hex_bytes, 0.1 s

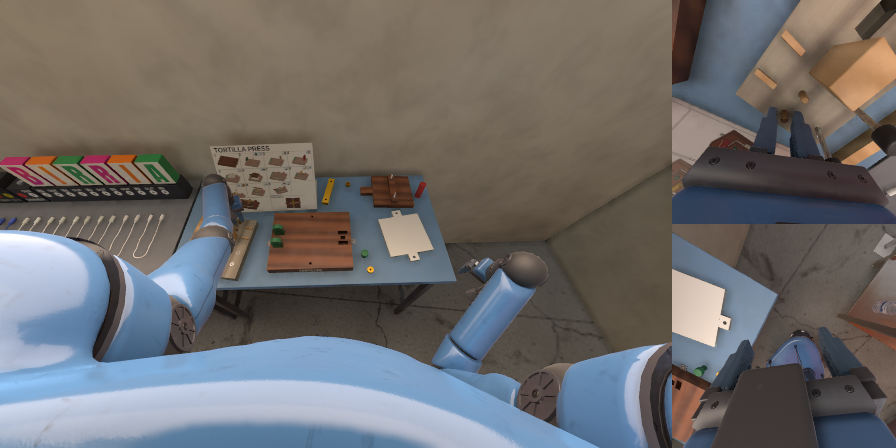R 432 670 218, 15 97 19, 66 5 -75, 94. L -426 812 540, 0 100 0, -92 0 -39, 22. Base. Camera 870, 0 84 54, 100 0 0

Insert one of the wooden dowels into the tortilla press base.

800800800800800800000801803805800800800C42800800800
